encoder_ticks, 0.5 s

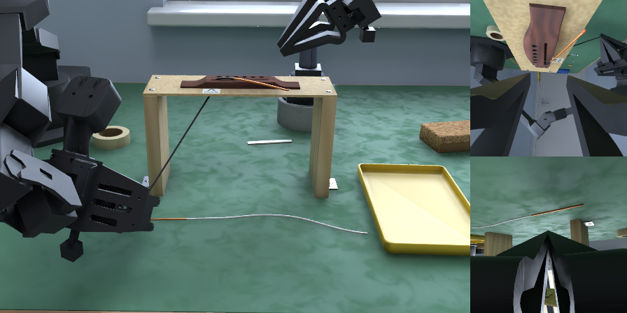R joints 21 52 59 39 113 -138, 416 -205 829, -79 31 -54, -35 -93 -2, 0. L joints 62 9 99 43 25 -52, 260 -41 983, 9 -81 -58, 99 12 -1, 31. Camera 949 -50 1141, -91 -7 -42, -8 100 1
2291,2641,2717,2487,3330,478,0,2758,2151,3175,2535,2337,1455,31

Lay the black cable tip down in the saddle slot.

2289,2643,2714,2485,3330,478,0,2758,2151,3175,2535,2337,1455,31
